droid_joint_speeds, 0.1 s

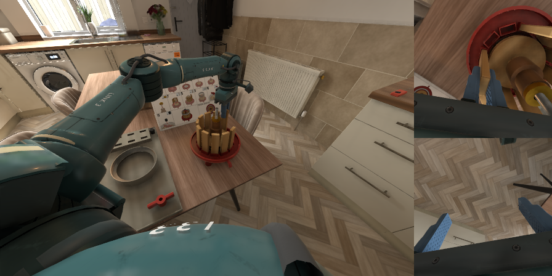R joints -1 118 24 114 -55 97 -147, 327 -352 342, 0 0 -100, 0 100 0, 110. L joints 97 22 -101 52 -80 87 -69, 615 193 160, 0 -1 -100, -99 15 0, 11. Torso joints 333. Base. Head 26 43. Camera 104 36 507, 66 32 -68, 43 -90 0

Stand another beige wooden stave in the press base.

[0.00, 0.00, 0.00, 0.00, 0.00, 0.00, 0.00, 0.00, -0.08, -0.01, -0.01, -0.03, -0.03, -0.08, -0.02, 1.00, 0.000, 0.000, 0.000, 0.00, 0.00, 0.00]
